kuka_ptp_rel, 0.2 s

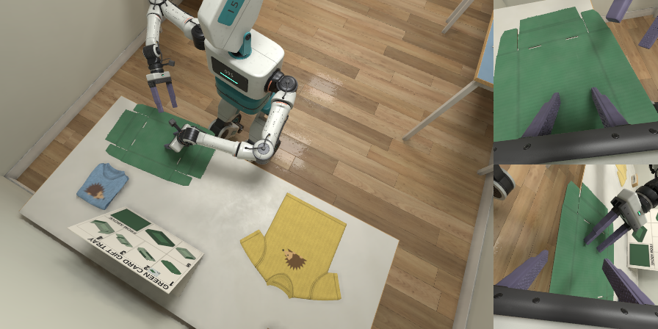R joints 88 99 -91 140 -76 40 -81, 378 -213 71, 46 61 -64, 73 16 67, 113. L joints 84 21 -87 90 -85 54 -16, 489 -101 20, 8 -61 -79, -99 -13 0, 65. Torso joints 204. Base. Camera 748 524 1196, -30 -20 -93, -60 80 3

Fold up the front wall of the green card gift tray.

R: PTP_REL {A1 0.03, A2 0.02, A3 0.00, A4 -0.15, A5 0.20, A6 0.04, A7 -0.24}
R: GRIP(109.7)
